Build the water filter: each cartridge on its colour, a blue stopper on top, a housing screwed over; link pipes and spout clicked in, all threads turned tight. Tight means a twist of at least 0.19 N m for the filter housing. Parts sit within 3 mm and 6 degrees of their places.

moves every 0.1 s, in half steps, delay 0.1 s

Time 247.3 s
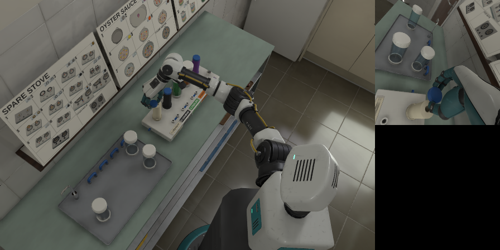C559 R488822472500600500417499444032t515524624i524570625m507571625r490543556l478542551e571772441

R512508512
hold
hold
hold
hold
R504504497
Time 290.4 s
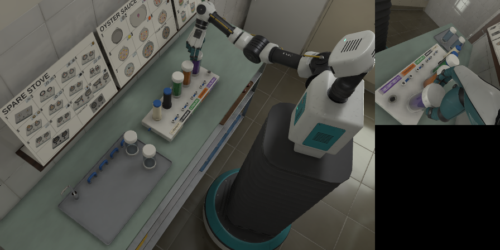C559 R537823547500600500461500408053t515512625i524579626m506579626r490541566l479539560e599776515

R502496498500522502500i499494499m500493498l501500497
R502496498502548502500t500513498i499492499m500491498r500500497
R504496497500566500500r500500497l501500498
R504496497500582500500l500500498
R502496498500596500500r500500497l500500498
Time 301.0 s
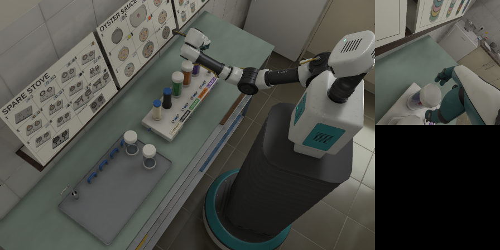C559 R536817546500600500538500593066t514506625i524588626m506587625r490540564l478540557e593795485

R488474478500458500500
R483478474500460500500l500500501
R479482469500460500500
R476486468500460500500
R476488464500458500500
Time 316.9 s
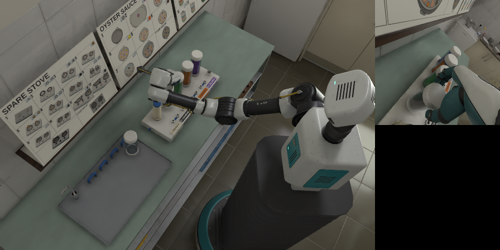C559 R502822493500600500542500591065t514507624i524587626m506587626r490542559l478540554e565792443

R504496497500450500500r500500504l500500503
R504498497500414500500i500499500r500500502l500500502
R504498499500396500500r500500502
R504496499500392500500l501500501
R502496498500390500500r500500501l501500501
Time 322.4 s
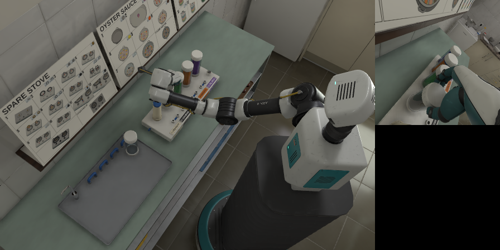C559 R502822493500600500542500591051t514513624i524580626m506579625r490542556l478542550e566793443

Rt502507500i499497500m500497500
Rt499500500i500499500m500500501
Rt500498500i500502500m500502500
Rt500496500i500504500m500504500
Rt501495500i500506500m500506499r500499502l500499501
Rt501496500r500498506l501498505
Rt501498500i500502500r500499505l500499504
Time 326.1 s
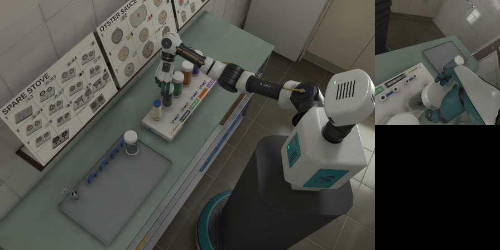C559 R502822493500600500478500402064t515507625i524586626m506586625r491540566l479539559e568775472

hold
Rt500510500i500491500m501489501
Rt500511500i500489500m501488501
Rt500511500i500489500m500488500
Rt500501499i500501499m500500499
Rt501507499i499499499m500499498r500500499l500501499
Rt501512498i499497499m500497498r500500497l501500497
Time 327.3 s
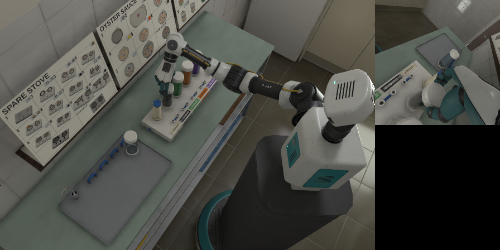C559 R502822493500600501458501409052t514513624i524580626m507580625r490540562l479539555e577781476

R503496495500598500500
R503496495500602500500t503513499r500501497l500501498
R503496495500600500500
R503496495500602502500
R501496496500604502500r500501498l500501499
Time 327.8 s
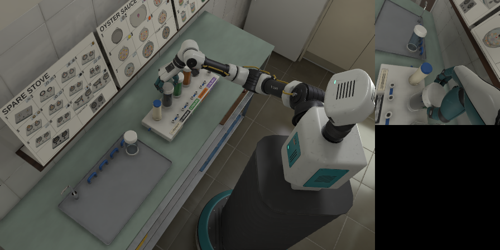C559 R502822493501600500406501467052t513513624i524580625m507580625r490541558l479540553e599792482

R501496496500606500500
R501496496500608500500
R501496496502610500500t504513498r499501499l500501499
R502496498502610498500
R501496496502612498500
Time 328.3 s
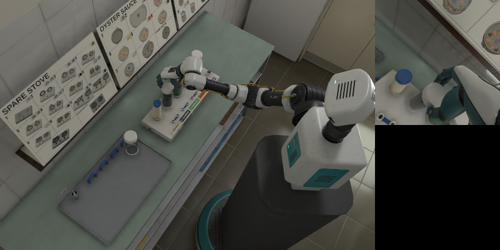C559 R502822493500600499415500553052t514513625i524580625m507580625r490542556l478541551e597804466

R501496496502610498500
R501496496502610498500
R501496496502610498500
R501496496502610498500
R501496496502604498500
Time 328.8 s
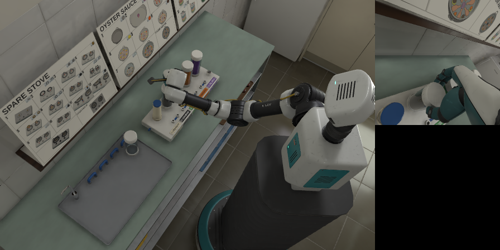C559 R502823493500600499493500600052t516513624i524580625m507579625r490542556l478542551e577802447

R501494496500574498500
R501494496500534498500
hold
hold
hold
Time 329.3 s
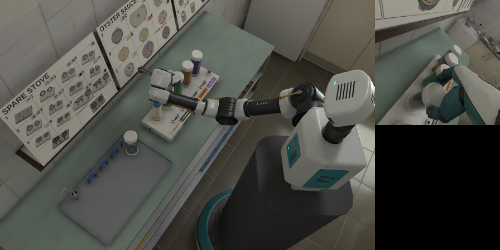C559 R502823493500600500542500591052t516513624i524580625m507579625r490542556l478542551e566793443

Rt501513499r500501500
R499494496
hold
R499494496
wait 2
Rt500507499i500496499m500496499
Rt500501500i500499500m500499500
Rt500498500i500502500m500502500
Rt500496500i500504500m500504500
Rt500494500i500505500m500505500r500499502l500499501
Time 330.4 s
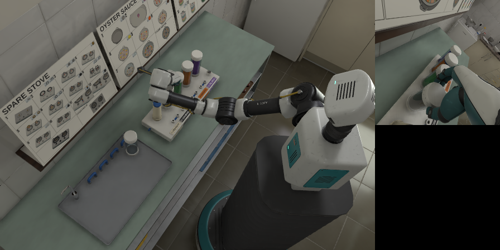C559 R502823493501600500543500591054t515512624i524582625m506581626r490543556l478542551e565793443

Rt500495500i500505500m500505500r500497503l500498504
Rt500498500i500502500m500503500r500498506l500499503
Rm500501500r500500505l501499505
R504496499500482500500i500499500r500500504
R502496500500442500500m500499500l500500503
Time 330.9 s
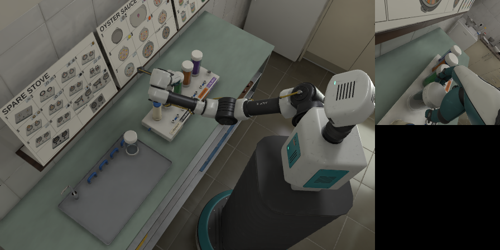C559 R502822493500600500542500591064t515507624i524587625m506587626r490541561l478540554e565793443

R502498498500408500500r500500502l500500502
R504496497500392500500r500500502
R504496497500392502500r500500502l501500502
R504496499500392502500
R502496498500392502500r500499501
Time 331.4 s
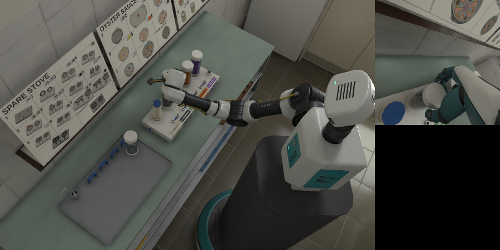C559 R502822493501600500473500596063t515508624i524586625m506586626r490541565l478540558e580804449

R502496498500390500500l500499501
R502496498500390500500
R502496498498392500500
R502496498498392500500
R502496498496394501500
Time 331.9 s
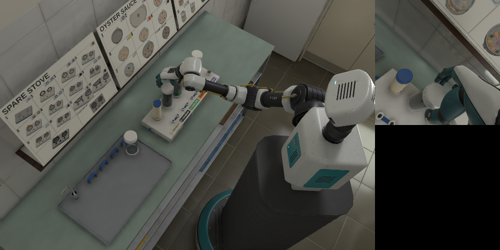C559 R502823493501600501407500536063t515508624i524586625m506586626r490540566l478539560e598802470

R500496498496396501500
R500494500496400501500
R500494500498400500500
R500494500498400500500
R500496498498400500500
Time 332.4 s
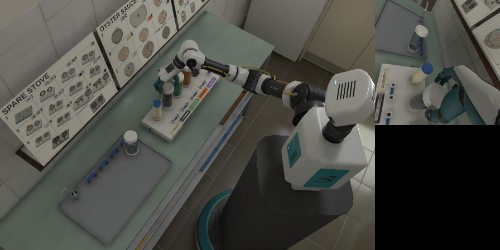C559 R502823493501600501413501450063t515508624i524586625m506586626r490540566l478539560e595790481

R500496498498410500500
R502496498500422502500
R502494498500432500500
R503494495500452500500
hold
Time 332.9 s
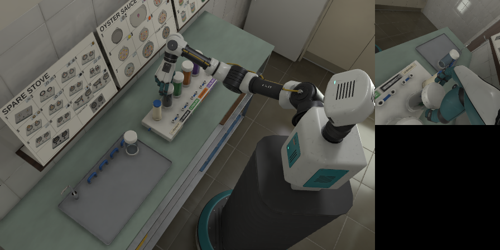C559 R502823493499600500469500405063t515508624i524586625m506586626r490540566l478539560e572778474

hold
hold
hold
hold
R506496497
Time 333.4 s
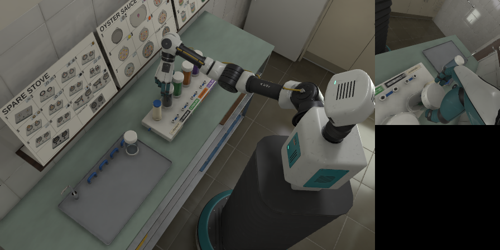C559 R502823493500600500478500402063t515508624i524586625m506586626r490540566l478539560e568775472

hold
hold
hold
Rt500510500i500490500m500490500
Rt500512500i500488500m500488500
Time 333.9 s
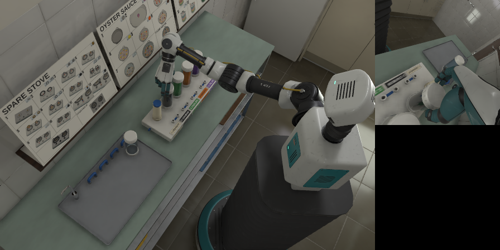C559 R502823493500600500478500402063t515508624i524586625m506586626r490540566l478539560e569775472

Rt500512500i500488500m500488500
Rt500502500i499501500m500500499
Rt500508499i499500499m500498498r500501498l501501498
Rt501513498i499497499m500496498r500500497
R504496497500508500500l501500497
R502496498500532500500t501513499i499492500m500491499r500500497l501500497
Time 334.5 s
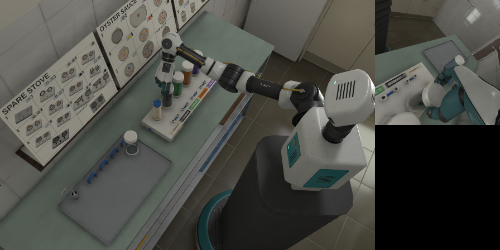C559 R502823493500600500478500402052t515513624i524580625m506581625r490540564l479540558e569775472

R504496497500556500500r500500497
R504496497500570500500r500500497l500500498
R504496497500584500500r500500497l500500498
R504498497500596500500
R504498497500600502500t501514498r500501497l500501498
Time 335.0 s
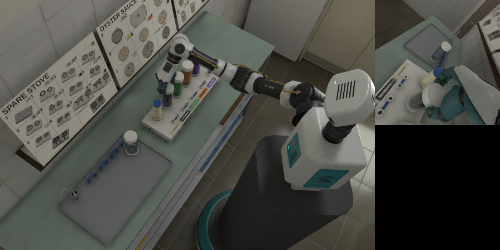C559 R502823493500600500437500423052t515513625i524579626m507580626r490540560l479539555e585786479

R504498497500602502500
R503498495500602500500
R501498496500604500500r500501498l500501498
R502498498502604500500
R502498498502608500500
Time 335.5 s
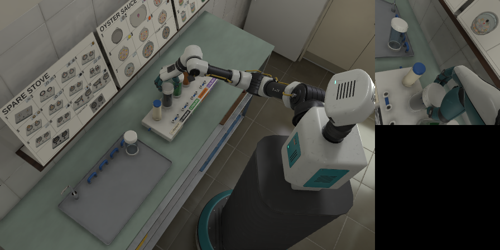C559 R502823493500600500400500497051t514514624i524580626m506580626r490541557l478541552e602796479

R502498498502610498500r499502499l500501499
R502498498502610498500
R502498498502610498500
R504498497502610498500
R504498497502610498500
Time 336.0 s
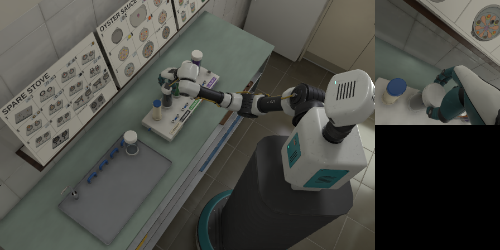C559 R502823493499600499438500578052t515513624i524579626m506580626r490543556l478542551e590806457

R503498495502610498500
R501498496499610496500
R501496496499610496500
R503496495500580498500
R503496495502540498500
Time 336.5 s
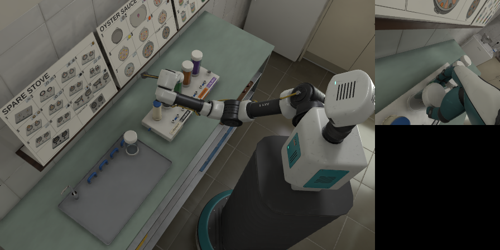C559 R502823493500600499526501597051t515513624i524579626m506580626r490543556l478542551e569797444

hold
hold
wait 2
Rt501509499i500496499m500495499
Rt500502500i500499500m500499500
Rt500498500i500501500m500502500
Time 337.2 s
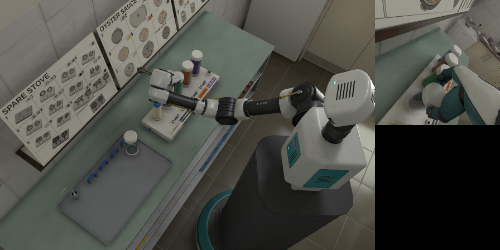C559 R502823493501600500542500591053t515513624i524580625m507581626r490543556l478542551e565793443

Rt500496500i500503500m500503500
Rt500494500i499506500m500506500r500500501l500500501
Rr500498504l500498503
Rt500498500m500503500r500499504l501497504
Rr500498507l501498506
R502496500500488500500i500499500l501500504
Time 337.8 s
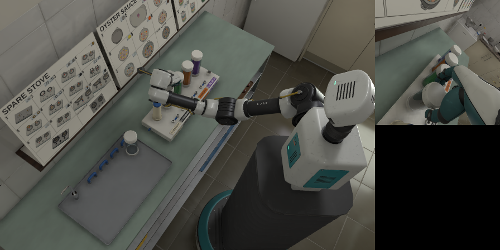C559 R502823493501600500542500591064t515507624i523586626m507587626r490541559l478540554e565793443

R502496500500450500500m500499499r500500504l500500503
R504496497500414502500r500500502l500500502
R506496497500394502500r500500502
R504496499500392500500
R502496500500392500500l501500501
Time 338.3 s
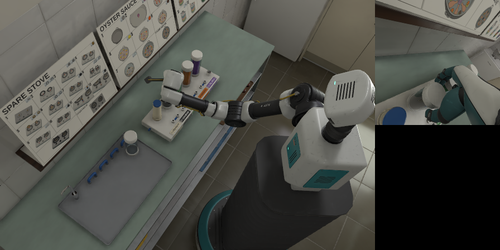C559 R502823493500600500486500599063t515508624i523586626m507586625r490540565l478540559e576802446

R500496498500392500500r500500501
R500496498500392502500
R502496498498390502500
R504496497498390500500
R502496498498394500500
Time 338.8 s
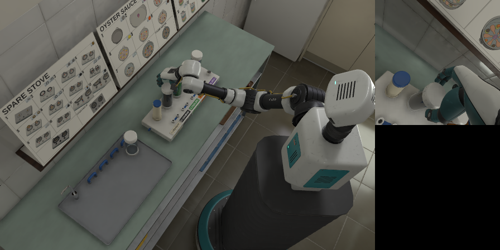C559 R502823493501600501412500547063t515508624i523586626m507586625r490540566l479540559e596805465

R502496498498396500500
R500496498498396500500
R500494498498398500500
R500494500496400501500
R500496500496400501500
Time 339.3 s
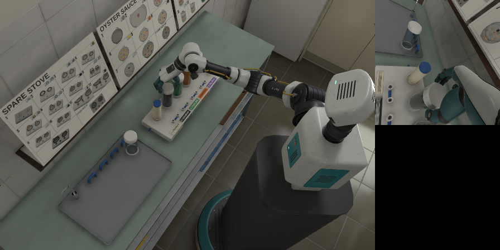C559 R502823493500600502408501461063t515508624i523586626m507586625r490540566l479540559e599793481

R500496500498400500500
R500496498498408500500
R502494498500418500500
R501494496500430500500
R503494495500448500500
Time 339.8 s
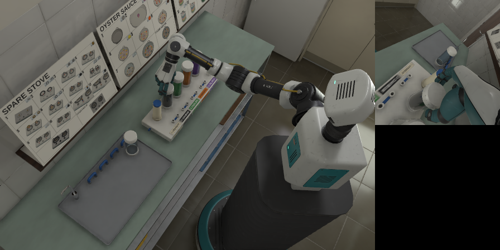C559 R502823493499600500462500408063t515508624i523585626m507586625r490540566l479540559e578782476

R505494495500472500500
hold
R506494499502500500500
R504496497
Rt500507500i500494500m500493500
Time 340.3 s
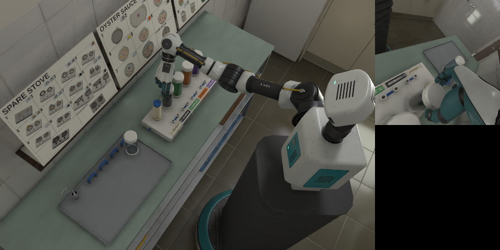C559 R502823493499600500479500402063t515508624i523585626m507586625r490540566l479540559e569775472

Rt500512500i500489500m500488500
Rt500512500i500489500m500488500
Rt500501500i500501500m500501500
Rt500506499i500500499m500501499r500500498l500500499
Rt500512499i500498499m500498499r500500497l500500497
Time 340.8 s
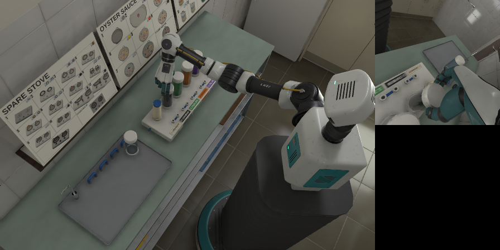C559 R502823493500600500479500402054t515511625i524580626m507580626r490540566l479540559e568775472

R504496497500506500500t501513499i500496500
R504494497500528500500t501514499i499493500m500493499r500500497
R504496497500552500500i499492500m499492499r500500497l501501498
R503496495500568500500i499492499l501501498
R504496497500582500500r500500497l501501498
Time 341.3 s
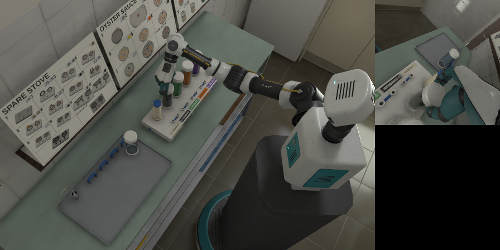C559 R502823493500600500456500410052t515513625i524580626m506580625r490540561l479540556e575780475

R504496497500592500500t501514498l500500498
R504496497500600502500r500501497l500500498
R503496495500602502500
R503496495500600500500t502514498r500501498l500501498
R501496496500602500500
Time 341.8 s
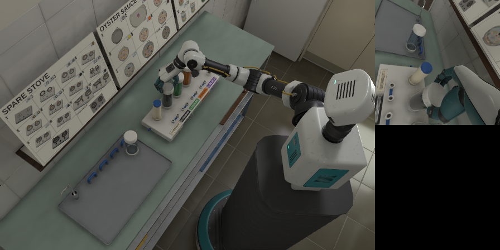C559 R502823493500600500405500469051t514514624i524580625m506580625r490541558l479541553e598791482

R502496498502604500500
R502496498502608500500t504513498r500501499
R502496498502610500500
R502496498502610500500
R502496498502610498500
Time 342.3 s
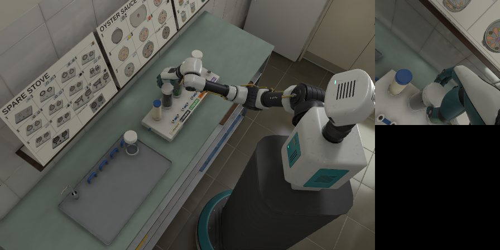C559 R502823493499600500416500555051t515514624i524580625m506580625r490542557l478541551e598804468

R502496498502610498500
R501496496502612498500
R501496496502612498500
R501496496499610496500
R502496498499610496500
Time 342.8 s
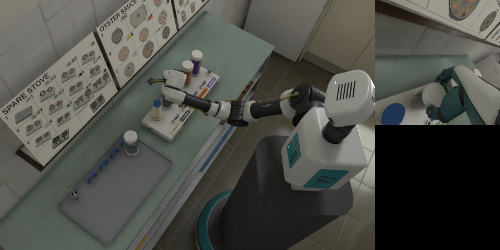C559 R502824493499600500495500600051t516513624i524580625m506579625r490542557l478541551e579804448

R501494496500588498500
R501494496502548498500
hold
hold
hold
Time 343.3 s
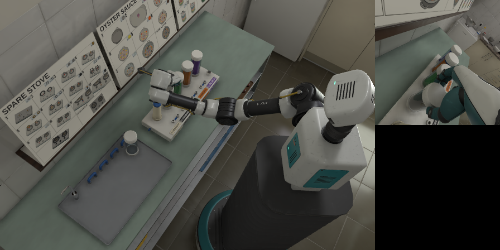C559 R502824493500600500543500590051t515513624i524580625m506579625r490542557l478541551e566793443

hold
hold
R501494496
hold
R499494496
Rt501514498m501493498r500501499l500500499
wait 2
Rt500507500i499496500m500496500
Rt500499500i500499500m499500500r500499501l500500501
Rt500498500i500502500m499502500
Rt500496500i500504500m500504500
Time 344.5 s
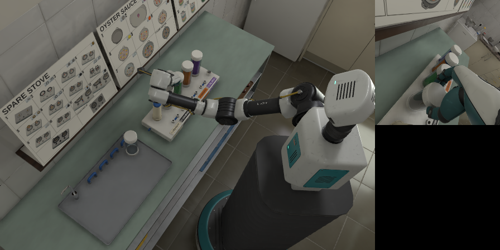C559 R502823493501600500543500590053t515513624i523581626m506581626r490543556l478541551e565793443

Rt500494500i500505500m500505500r500499502l500500501
R504496497t500496500i500504500m501505500r500500504l500500503
Ri500502500m500502500r500499504l501498505
Rr500497504l501499503
R502496500500476500500i500499500m500499500r500499505l501498504
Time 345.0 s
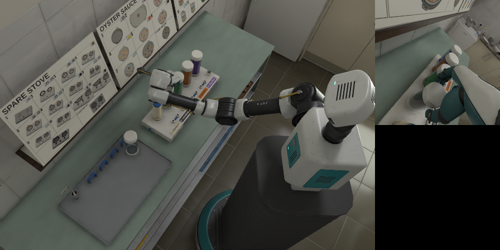C559 R502823493500600500542500591064t515508624i523586626m506587625r490542560l478541554e565793443

R502496498500436500500
R504496497500402500500r500501503l501499503
R506496499500390500500l500500502
R504496499500388502500r500500501
R502496498500388502500
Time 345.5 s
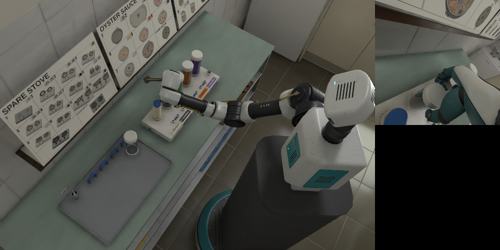C559 R502823493501600500488500599063t515508624i523586626m506586625r491540565l479539559e577803447

R500496498500386500500
R500496498500388500500
R502496498498388500500
R502496498498388500500
R502494498496390501500
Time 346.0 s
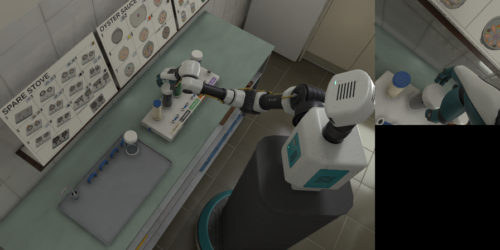C559 R502823493501600501412500547063t515508624i523586626m506586625r490540566l478539559e597804467

R502496498496394503500
R502496498496398503500
R500494500498400500500
R500494500498400500500
R498494500498398500500
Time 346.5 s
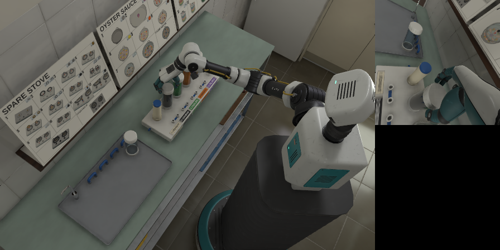C559 R502823493500600501409501459063t515508624i523586626m506586625r490540566l478539559e598792481

R500496498498400500500
R499494496498416500500
R503496495500436500500
R504496497502450500500
R504494497502452500500
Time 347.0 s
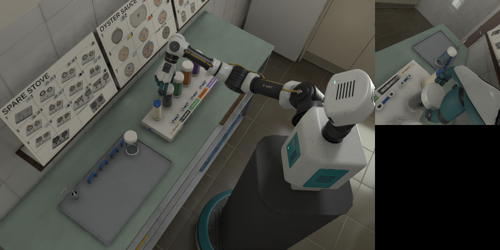C559 R502823493499600500461500408063t515508624i523586626m506586625r490540566l478539559e575781475

R504494497500458500500
R503494495500474500500
hold
hold
hold
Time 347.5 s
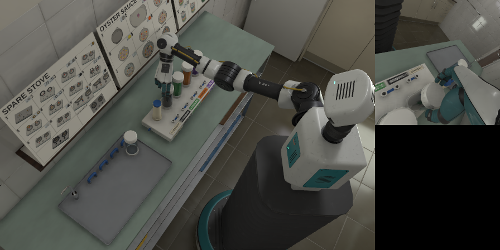C559 R501823493499600500488499401063t515508624i523586626m506586625r490540566l478539559e563769470

hold
R507496495
R509496494
hold
hold
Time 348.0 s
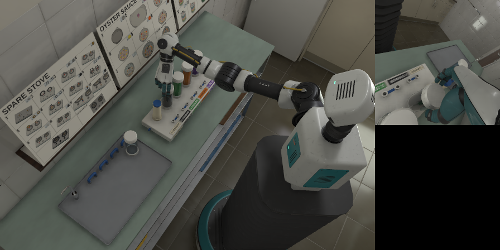C559 R502823493500600500488500401063t515508624i523586626m506586625r490540566l478539559e564771470

hold
Rt500509500i500492500m500492500
Rt500513500i500488500m500488500
Rt500512500i500489500m500488500
Rt500502500i500501500m500501499
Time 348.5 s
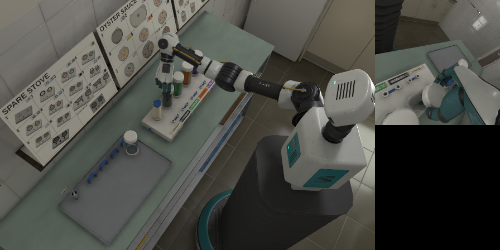C559 R502823493499600500488500401053t515512624i524579626m506580626r490540566l478539559e565771470

Rt501511499i499498499m500498498r500500498l501500498
Rt501519498i499495499m500494498r500500497
R504496497500506500500t501521497i499492499m500492498l501500497
R503496495500524500500t501522497i499489499m500489498r500500497
R503496495500542500500r499500497l500500498
R505496495500550500500l500500498
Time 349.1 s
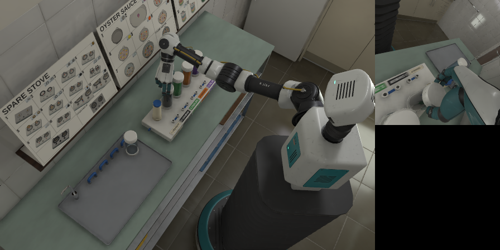C559 R502823493500600500482500402051t515514624i524580625m506580625r491540563l479539557e567774471

R504496497500556500500r500500497l500501498
R504498497500576500500
R504496497500592500500r500501497l500501498
R504496497500600502500
R502498498500600502500
